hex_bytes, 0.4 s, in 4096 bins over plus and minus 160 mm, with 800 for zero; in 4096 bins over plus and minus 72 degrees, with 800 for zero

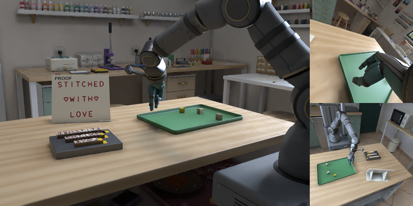R 1 243 1009, -11 99 4, 38 1 93, 16, tips 12 19 104, 13 60 106, 6 36 62. Base. Camera 307, 0 22 97, 100 -1 0

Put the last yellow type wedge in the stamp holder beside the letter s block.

690C3B7EC7B183DA1ACD9800800800800800800800800800800800800
